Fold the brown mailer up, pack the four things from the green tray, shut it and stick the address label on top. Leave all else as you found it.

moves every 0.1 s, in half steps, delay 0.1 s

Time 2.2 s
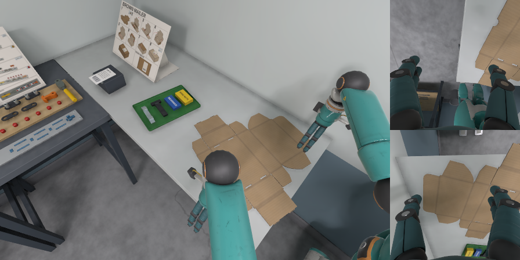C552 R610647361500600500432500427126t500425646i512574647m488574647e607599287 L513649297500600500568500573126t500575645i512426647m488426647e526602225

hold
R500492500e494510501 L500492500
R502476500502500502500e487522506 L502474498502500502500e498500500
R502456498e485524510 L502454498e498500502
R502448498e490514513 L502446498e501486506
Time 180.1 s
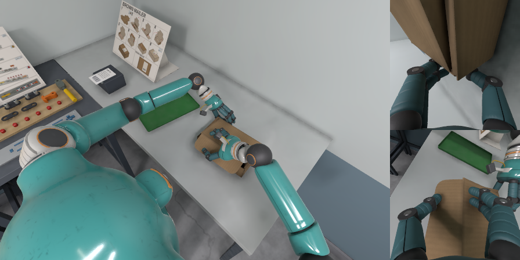C552 R517661360450560562552463577055t500464645i512535646m488538647e573642255 L540679399564564457458576550020t500519645i512482646m488482647e438646388

R511516507546496473500t500503500i500498500m500499500 L500500500
R511512509539494479500t500508499i500495499m500494499
R509508509528496485500t500514498i500490499m500489499
Rt500517496i500489498m500487498
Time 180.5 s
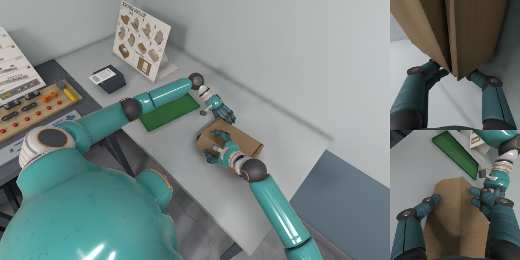C552 R519663362457547577541434563051t500466645i512532646m488536646e571649248 L540679399564564457458576550020t500519645i512482646m488482647e438646388

Rt500497501i500504501m500500501
Rt500491501
Rt500488502m500506501
Rt500492500
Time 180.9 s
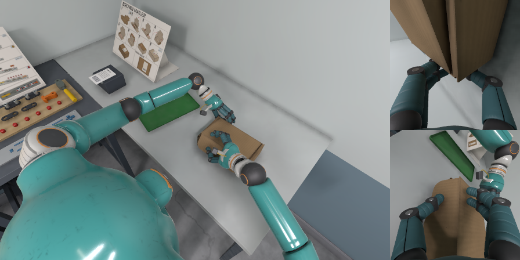C552 R520663362457545578540432561050t500465645i512533647m488533647e571649248 L540679399564564457458576550020t500519645i512482646m488482647e439646388

Rt500496500
hold
hold
Rt500501500
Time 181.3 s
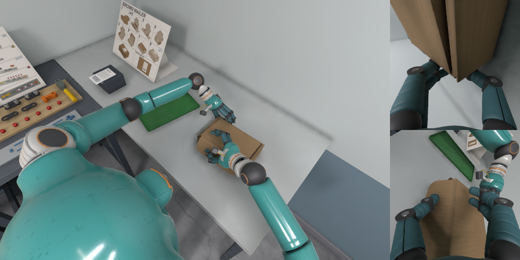C552 R520663363457545578540432561057t500461645i512534647m488535647e571649248 L540679399564564457458576550020t500519645i512482646m488482647e439646388

R500502500t500504500i500498500m500497500
R500506500504498497500t500505500
R500510502509496495500t500505500i500496500m500496500
R503510504511496495500t500505500
R505506507509498495500t500505500i500497500m500497500
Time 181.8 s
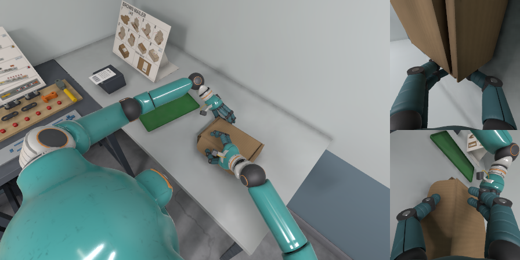C552 R520665363456542579537428559051t500463646i512531647m488531647e571650246 L540679399564564457458576550020t500519645i512482646m488482647e439646388

R507492509498500500500t500505500 Li500499501
R507478509487502506500t500505500i500498500
R507472511481504508500t500501500
R507472511479504509500t500505499i500495499m500496499
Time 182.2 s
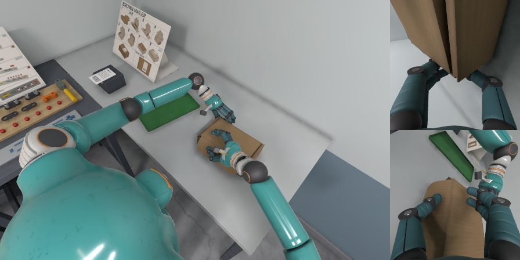C552 R521662364456547576540434564047t500466646i512529647m488529647e572646250 L540679399564564457458576550020t500519645i512481647m488482647e439646388

R507470511479504509500t500510497i500492498m500492498
R507472511481502508500t500511497i500492498m500492498 Li500500499
R507480509485500506500t500512497i500492498m500492498 Li500501499
R505486507491500505500t500497502i500505501m500505501
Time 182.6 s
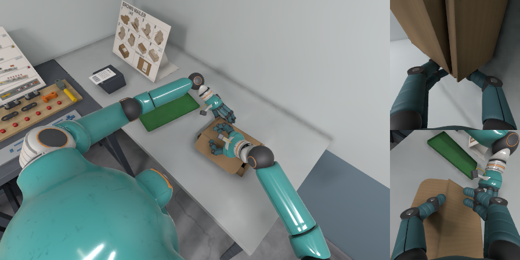C552 R522656366454555570545446571028t500477643i512521645m488521645e574640256 L540679399564564457458576550020t500519645i512482647m488482647e439646388

R504494502496500503500t500493503m500507502
hold
R500500500t500495501
hold
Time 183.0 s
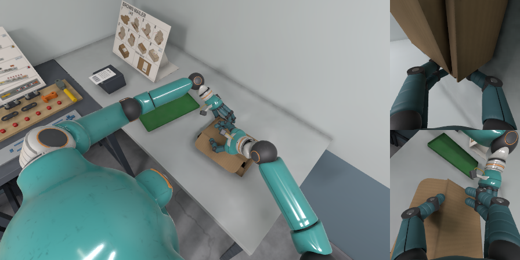C552 R523655367453555569546449572039t500471646i512527646m488528646e574640257 L540679399564564457458576550020t500519645i512482646m488482647e439646388

R500498502494500503500t500500501m500499500 L498498504t500503500i500498500m500498500
R503484504471500519500t500506499i500497500m500496500 L494488515498498502500i500497500
R505466507452498532500t500511497i500493498m500493498 L489476525493496505500t500505500i500494500m500495500
R505458509445496539500t500516495i500488497m500489497 L480472528491494507500i500496500
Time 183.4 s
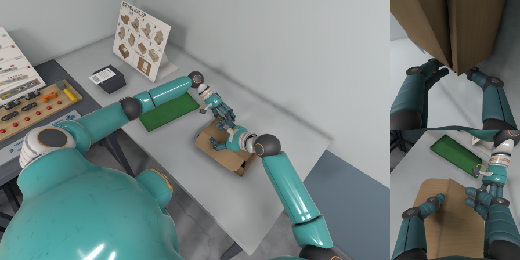C552 R524652367445562557551471581032t500476645i512525646m488525646e574635264 L539676402564564456456576547025t500522646i512479646m488480647e439644389

R503464508447496538500t500498501i500500501m500500501 L475476525491492507500t500504500i500496500m500495500
R505468507462498528500 L471476521491492509500t500504500i500497500
R505474507478500517500t500489503i500508502m500508502 L471474521491494509500t500505500i500496500m500495500
R507480507486502512500 L473472521489494507500t500504500i500496500m500496500
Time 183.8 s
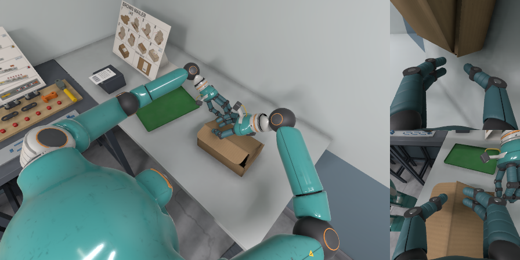C552 R524645368431562537552508585033t500474646i512525647m488524647e571630275 L533670407562564455449576539035t500527646i512475647m488475647e436641391

R509484509491504509500t500496500i500504500m500504500e499484512 L473474521489494507500t500504500i500496500m500496500
R507484509491504509500t500496500i500504500m500504500 L471474521491494507500t500504500i500495500m500496500
R507484509493504509500t500496500i500504500m500504500 L473476519489492509500t500504500i500495500m500496500
R507484509493504509500t500495500i500505500m500505500 L478482513487490510500t500505500i500495500m500495500
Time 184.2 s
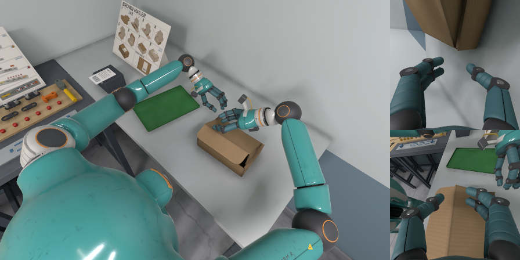C552 R526641370427559535554518582043t500469646i512530647m488529647e571627278 L527665412561564453442576530045t500532646i512469647m488470647e433638394

R509484509491504509500 L483488506484490512500t500504500i500496500m500496500
R509484507491504509500t500495500i500505500m500505500 L486494500480488516500t500505500i500495500m500495500
R507486507493502507500i500504500m500504500 L488496497480486518500t500504500m500495500
R503488506495502505500t500496500i500504500m500504500 L489496495480486516500t500505500i500495500m500494500
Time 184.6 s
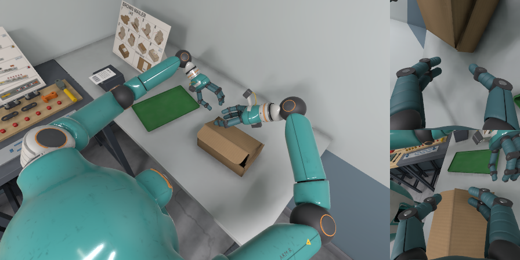C552 R528637372424557533554526580053t500464646i512535647m488534647e570625281 L523663412558564450432572513056t500537646i512464647m488465647e432636394

R503492504498502504500 L488498497480486516500t500504500i500496500
L488498497478486517500t500505500i500494500m500495500
L490496497478486517500t500504500m500496500
L490496497480486516500t500505500i500494500m500495500
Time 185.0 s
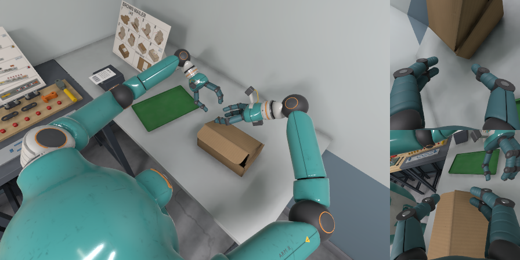C552 R528636373424556533555528579058t500462646i512537647m488537647e569625282 L521662411556563446423564493066t500542646i512459647m488459647e432636395

L489498495480486516500t500504500m500496500
L489498495480484516500t500506500i500495500m500494500
L488498497480486516500i500496500
L488496499478486515500t500506500i500495500m500494500
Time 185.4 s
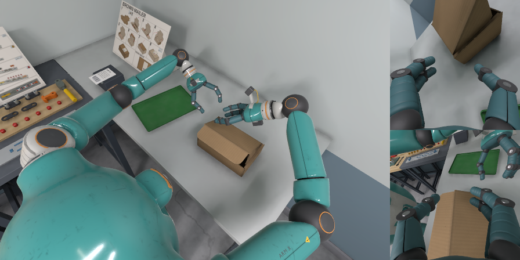C552 R528636373424556533555528579058t500462646i512537647m488537647e569625282 L518661410555561443418552475078t500548646i512454647m488453647e431636395

L488496497478486517500i500495500e491494505
L488498497480486518500t500505500i500494500m500495500e489496505
L488496497480486516500i500496500e492500501
L488496497478486515500t500505500i500495500m500495500
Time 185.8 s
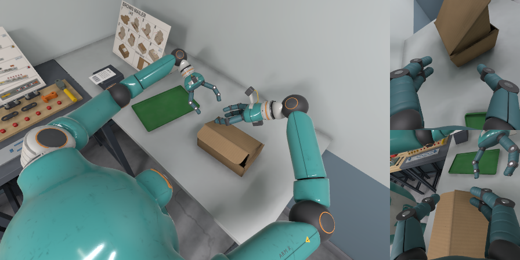C552 R528636373424556533555528579058t500462646i512537647m488537647e569625281 L516660409554558439416536459088t500553646i512448647m488448647e429636396

L489498495478486515500i500497500
R500502500498500502500 L493504491480486518500t500506500i500495500m500494500
L498504486480486516500t500503500m500496500
L505508478480486516500t500505500i500494500m500494500
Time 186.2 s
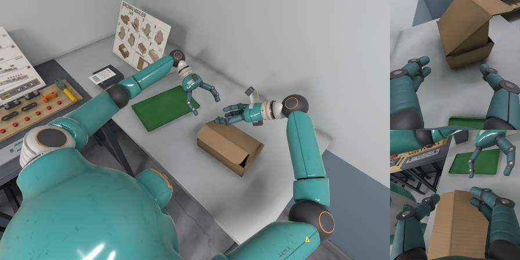C552 R528636373423556532554529579058t500462646i512537647m488537647e569625282 L514660407554554436418517445099t500559646i512443647m488443647e427637395

L509514473480486518500i500496500m500497500
L512516469478484517500t500506500i500494500m500494500
L512516469478484515500t500504500i500497500m500497500
L512516471480486516500t500506500i500494500m500494500
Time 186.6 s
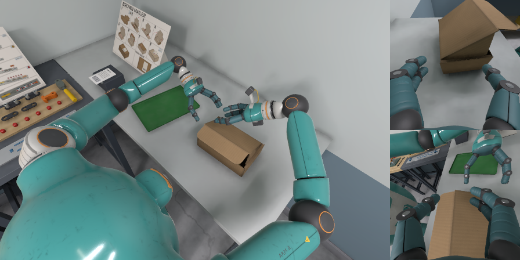C552 R528636373423556532554529579058t500462646i512537647m488537647e569625282 L517664401555551434425497434110t500564646i512437647m488437647e426642394

L511516473480488516500t500503500i500496500
L509512477484490512500t500504500i500496500m500496500
L506508483489492509500
L503504492
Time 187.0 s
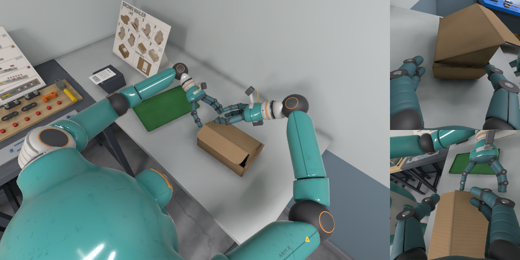C552 R528636373423556532554529579058t500462646i512537647m488537647e569625282 L519666396556548433431482430120t500569646i512432647m488432647e425646393

hold
hold
R505500495504500499500
R528500469522502489500
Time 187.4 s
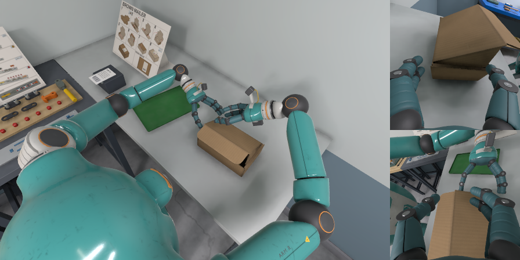C552 R528636372424556533554528579058t500462646i512537647m488537647e569625281 L519666395556548432431481430121t500570646i512432647m488432647e425646393

R554500440539506479500t500501500i500499500m500499500
R566500424548506474500
R566502422550506472500
R566502426548504474500t500501500i500499500e514520371
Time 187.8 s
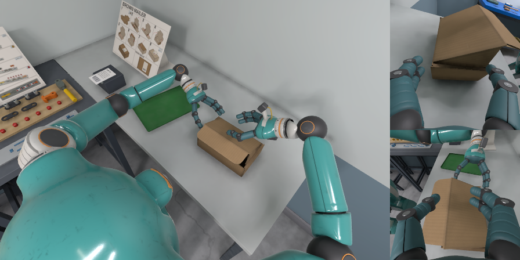C552 R542636358436554555560490580056t500463646i512536647m488536647e577631255 L519666395556548432431482430121t500570646i512432647m488432647e425646393

R566502428548504474500
R559508433545504475500t500504499i500497499m500496499
R552522440539504479500t500501500i500499500m500499500
R535550460524502487500
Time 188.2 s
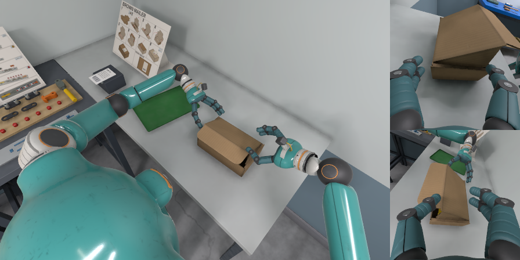C552 R555638343447543573557453568052t500465645i512534646m488534646e575637230 L519666395556548433431482430121t500570646i512432647m488432647e425646393

R516576484509500495500
R495576505502500500500
R482562518
R471532525
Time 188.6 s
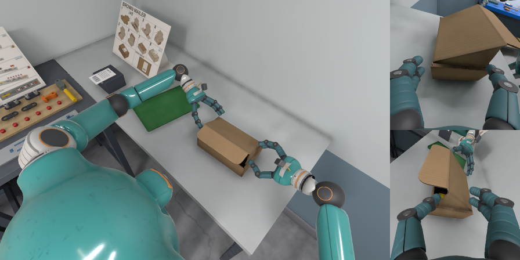C552 R556653343448541575556449566054t500464646i512535647m488535647e571646227 L519666395556548432431482430121t500570646i512432647m488432647e425646393

R468504528498500502500
R479480524492502503500
R494464515485502506500
R510460515476502513500e522454537 L502502498
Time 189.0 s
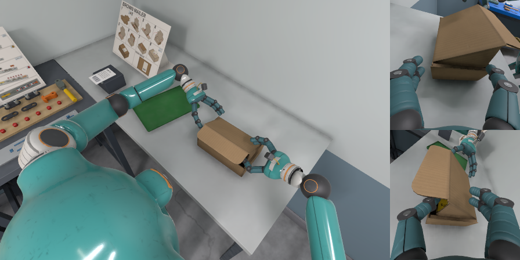C552 R551650348448544573558455568054t500464646i512535647m488535647e573643233 L519666395556548433431482430121t500570646i512432647m488432647e425646393

R517462522469502518500e522452551 L504504497
R517468522471502519500e516462550 L509508489
R514478518480500516500e509474541 L517514480
R507488509489500507500e503486523 L521516474
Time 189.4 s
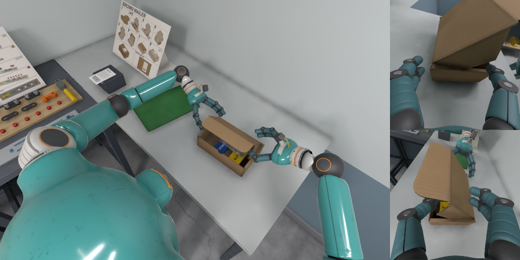C552 R555644352442550564563477574054t500464646i512535647m488535647e577635243 L521668393556548432431481430121t500570646i512432647m488432647e426647392

L521516476500498500500t500498500i500502500m500502500
L514514482t500495501i500503501m500503501
L509510489498500500500t500497500i500502500m500502500
Lt500497500
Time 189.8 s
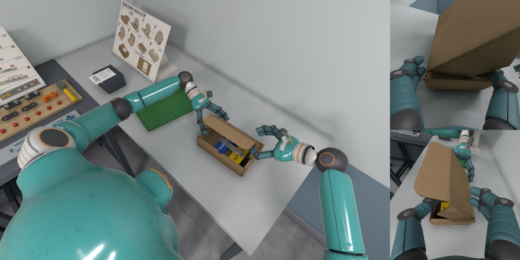C552 R555643352442551564563478574054t500464646i512535647m488535647e577634244 L525671389557547432432481430115t500566646i512434647m488434647e428649390

Lt500492501i500506501m500506501
Lt500499500i500501500m500501500
L500500500500500502500t500494501i500505501m500505501
Lt500504499i500498499m500498499
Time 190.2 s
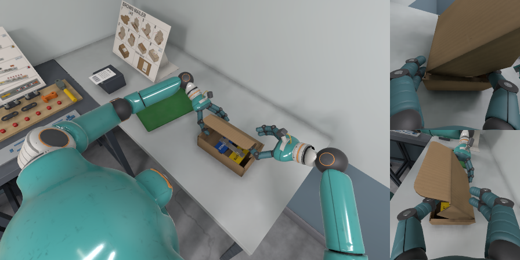C552 R555643352442551564563478574054t500464646i512535647m488535647e577634244 L525671389556547432432481430109t500563646i512437648m488437648e428649390

R500500500 L502500500500500500500t500504499
R500502498 Lt500505499
R498514488509500495500 Lt500503499
R499524478515502492500
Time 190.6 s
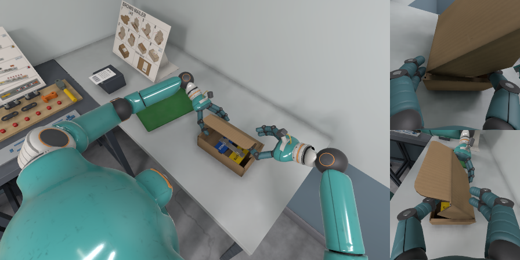C552 R555644351443550565563475574054t500464646i512535647m488535647e576635242 L525671389556547432432481430115t500567645i512435647m488435647e429649390

R516518470511502493500 Lt500499500
R530502468
R531472476498500502500
R521448491496498503500
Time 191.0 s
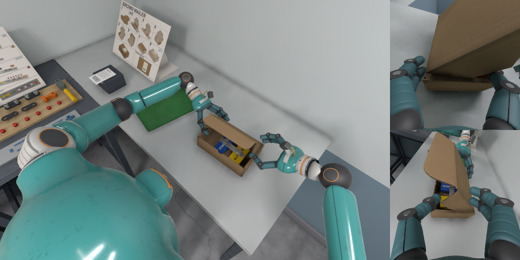C552 R560644345445549568563471572054t500464646i512535647m488535647e576636235 L525671389556547432432481430114t500566645i512435647m488435647e429649390

R497434512494498503500
R470436531489500507500
R448458548480498512500
R434486558471494519500t500499500i500501500m500501500
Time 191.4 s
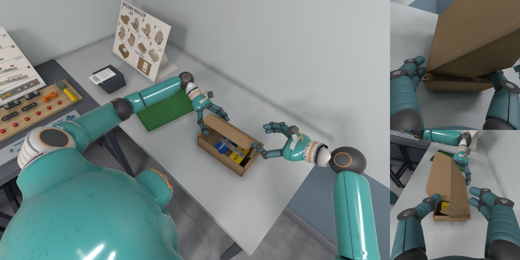C552 R554632351441552562563481575054t500464646i512535647m488535647e578629245 L525671389556547432432481430114t500566645i512435647m488435647e429649390

R426506563465494522500 L500500502
R423516565463492524500
R423518565463492526500t500499500i500501500m500501500e477490604
R428518561463492524500
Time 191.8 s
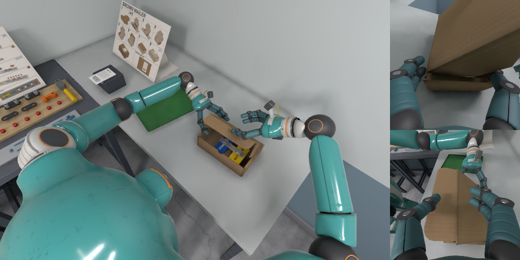C552 R537635364428555543559514579055t500463646i512536647m488536647e575627268 L525671389556547432432481430114t500566645i512435647m488435647e429649390

R441514549469494518500
R457512535478496513500
R478506517489498507500
hold
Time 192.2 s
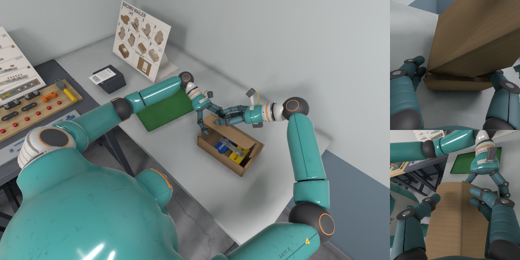C552 R527637372421553531554534577056t500463646i512536647m488536647e569626282 L525671389556547432432481430114t500566645i512435647m488435647e429649390

hold
hold
R500506498507500495500t500501500i500499500m500499500
R499512496512498485500t500505499i500496499m500496499
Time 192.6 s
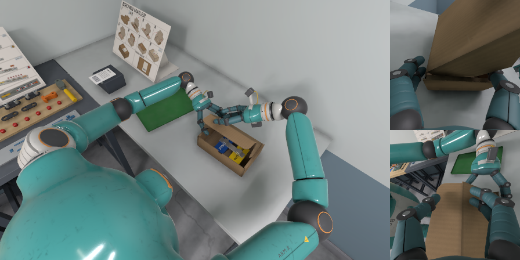C552 R527638372422554532554532578056t500463646i512536647m488536647e569626281 L525671389556547432432481430114t500566645i512435647m488435647e429649390

R495516493521496476500t500501500i500499500m500499500
R491518491528498469500t500503500i500498500m500498500
R493524491537500460500t500501500i500500501
R495530493546500457500t500501500m500499500
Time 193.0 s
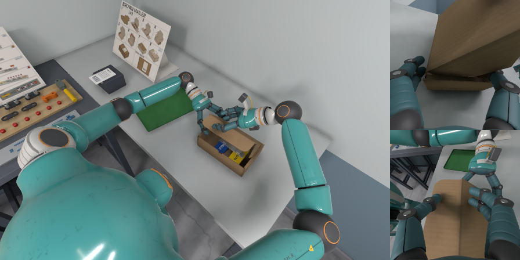C552 R526642371436563544557501582051t500465645i512534647m488534647e572627274 L525671389556547432432481430114t500566645i512435647m488435647e429649390

R500532498545500461500t500499500m500501500e514516449
R506530503540500469500t500501500i500499500m500499500e511516457
R507522507529498477500t500505499i500496499m500496499
R507516507520498486500t500511498i500492498m500492499
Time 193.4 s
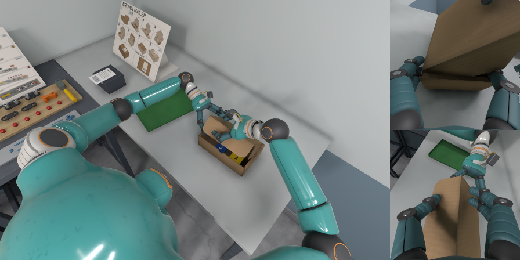C552 R526647371450561561552464578051t500465645i512533647m488533646e575631265 L525671389556547432431481430115t500566645i512435647m488434646e429649390

R507512505515498490500t500516497i500489498m500490498
R507510505513498492500i500491498m500491498
R505508505511498493500t500514496i500491498m500491498 Lm500503500
R505506505507498495500t500511497
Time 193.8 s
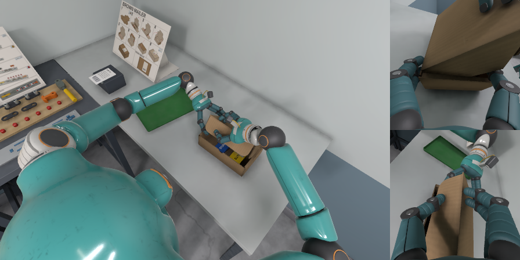C552 R527649372452557567547453574033t500475644i512523644m488526645e575634263 L525671389556547432432481430116t500566645i512435647m488433646e429649390

Rt500509498i500496500m500492499 Lm500504501
Rt500504500i500499501m500495500
R504504502500502500500t500502500i500501501m500497500 Lm500505501
Rt500500501i500502501m500499501 Lm500505501
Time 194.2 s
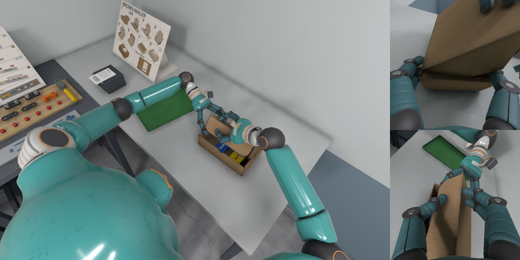C552 R527649372453557568546451574029t500476644i512521645m488524645e575634262 L525671389556547432431481430116t500566645i512435647m488433646e429649390

Rt500500501i500502501m500500501 Lm500506501
R506504503t500499501i500503501m500500501 L498500502t500501500i500499500m500504502
R509502507496502501500t500499500m500501500 L493498507498506502500t500502500
R513500512494504503500t500499500i500502500 L488494517496512501500t500504500i500496500m500502502
R511502511498504502500t500497500i500504500m500503500 L490494519496516503500i500497500m500502502
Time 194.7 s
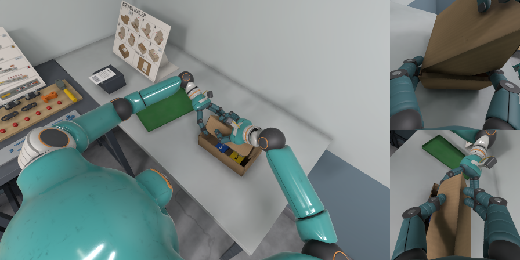C552 R528649372453557567547452574035t500473645i512524646m488525646e575633263 L524671390554547430429480432118t500568645i512434647m488432646e431647390

R505508507504502499500t500499500i500503500m500502500 L492494517496518503500t500501500i500499500
R499520496515500492500 L495496511496514501500
R494532487526498485500 L498498504498508502500
R490538485531496482500t500503500 Lm500503500
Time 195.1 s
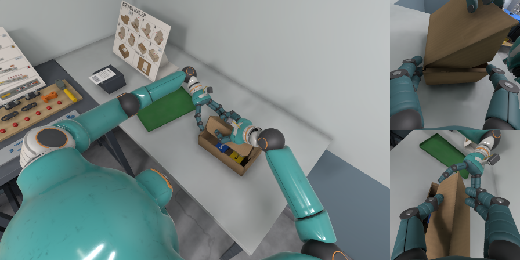C552 R527651372455554571545445570040t500470645i512527646m488527646e574637259 L522670393545545423423477441121t500570645i512432647m488432647e439641390

R492536487530496484500t500501500
R497530492526496489500t500504500i500497500m500497500
R500522496517498492500t500509498i500493499m500493499
R502512500t500515495i500489497m500489497 L500500502
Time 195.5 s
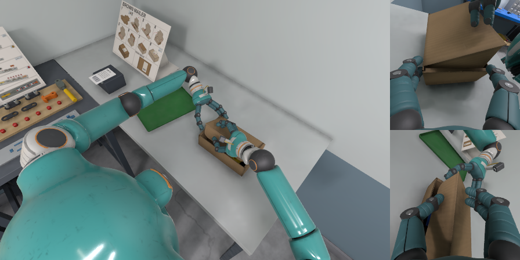C552 R525657369457543580537428558038t500471645i512526646m488526646e573645252 L522669393544545423422476442121t500570645i512432647m488431647e439641390

Rt500500501i500502500m500502500
R503502504500500500500t500496502m500504501
Rt500495502i500507502m500504501
Lm500504501
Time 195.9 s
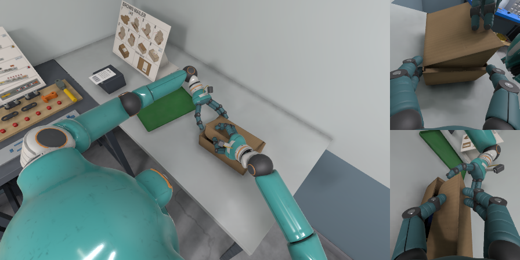C552 R525658369458542580535426557035t500473645i512525646m488526646e573645251 L522669393544545423422476442121t500570645i512432647m488431646e439641390

Rm500501500
hold
Rt500499500i500499500m500499500
R504510502500498500500t500504499i500497499m500497499 Lm500505501
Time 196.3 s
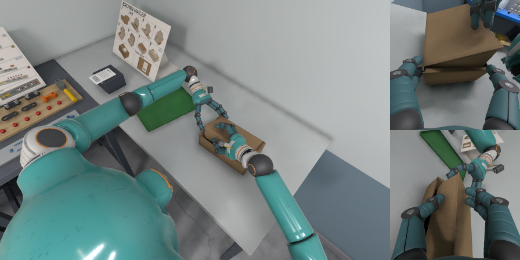C552 R525658369457542580535426557039t500471646i512527647m488527647e573645251 L522669393544545423422476442121t500570645i512432647m488431646e439641390

R504520502498496500500t500509498i500494499m500494499
R500522500485498506500t500514497i500491498m500491498
R496518498468502514500t500514496i500491498m500491498
R496514498457506519500t500511496
